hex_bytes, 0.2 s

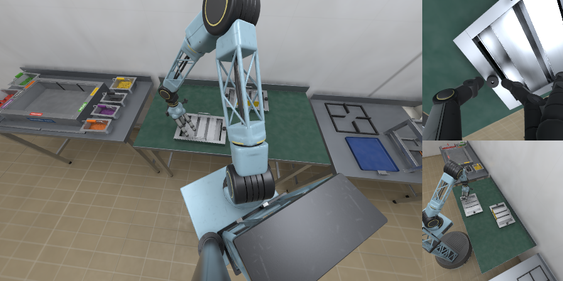R -220 771 605, 0 100 0, 70 0 -71, 36, tips 0 -31 176, 30 125 157, 0 29 178, -30 122 159. Base. Camera 837, 0 86 51, 100 0 0

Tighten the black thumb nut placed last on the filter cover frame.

8047FC804800800800C29800800800800800800800800800800800800800800800
